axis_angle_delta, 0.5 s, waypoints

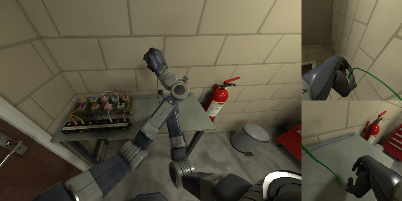R 609 -171 71, 29 26 -92, 47 -88 -10, 11, tips 17 28 106, 18 66 108, 7 44 75, -10 40 66, -22 39 60. L 620 -30 451, 77 61 -20, -26 0 -97, 0, tips 18 -36 105, 19 -56 107, 7 -45 63, -10 -43 56, -22 -42 50. Base. Camera 118 -8 624, 75 -6 -66, -8 -100 0

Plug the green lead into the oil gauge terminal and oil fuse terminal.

right position: 0.7 2.3 -2.1; rotation: 0.96 -0.27 -0.02 0.2; gripper: 1.2; thumb: 0.0 0.0 0.0; index: -0.1 -0.1 0.0; middle: 0.0 0.0 0.0; little: 0.0 0.0 0.0
left position: 0.1 0.1 0.0; thumb: 0.3 -1.5 -0.7; index: 0.4 1.7 -1.4; middle: 0.0 0.0 0.0; ring: 0.0 0.1 0.1; little: 0.0 0.0 0.0
base: 0.0 0.0 0.0
